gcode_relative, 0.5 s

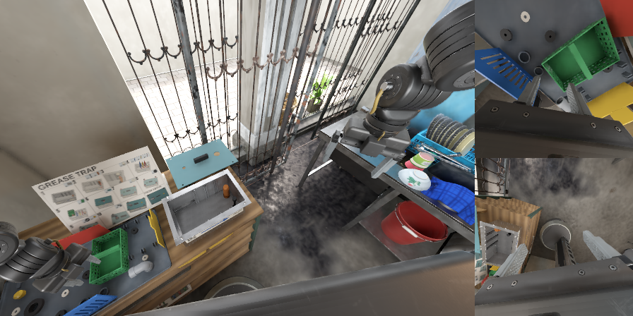R 359 -351 461, 0 0 -100, -58 -81 0, 110. L 286 472 136, 0 0 -100, 86 -51 0, 53. Base. Camera 128 -11 798, 66 -10 -74, -15 -99 0

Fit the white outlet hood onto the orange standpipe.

T2 G91 G1 X-57.4 Y99.4 Z-20.0 A-0.3 B0.2 C-10.3 S53.4
